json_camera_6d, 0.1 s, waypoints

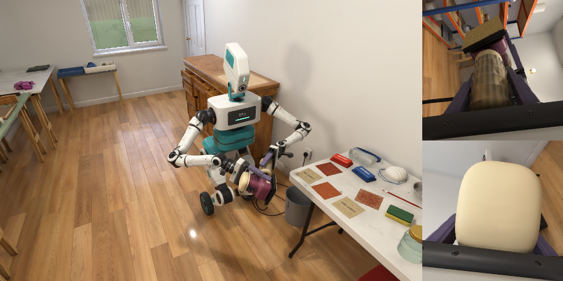R 253 221 1151, 82 47 -31, -25 79 55, 98. L 265 155 1256, -57 43 -70, -4 -87 -50, 61. Base. Camera 1669, -4 -86 -52
{"right": {"position": [0.253, 0.221, 1.151], "rotation": [-0.511, 0.379, -0.771, -0.247, 0.794, 0.555], "gripper": 0.098}, "left": {"position": [0.265, 0.155, 1.256], "rotation": [0.823, 0.254, -0.508, -0.041, -0.865, -0.499], "gripper": 0.061}, "base": [0.000, 0.000, 0.000]}

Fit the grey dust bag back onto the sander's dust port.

{"right": {"position": [0.253, 0.218, 1.150], "rotation": [-0.509, 0.374, -0.775, -0.254, 0.795, 0.550], "gripper": 0.088}, "left": {"position": [0.251, 0.157, 1.253], "rotation": [0.824, 0.253, -0.507, -0.043, -0.865, -0.501], "gripper": 0.061}, "base": [0.000, 0.000, 0.000]}
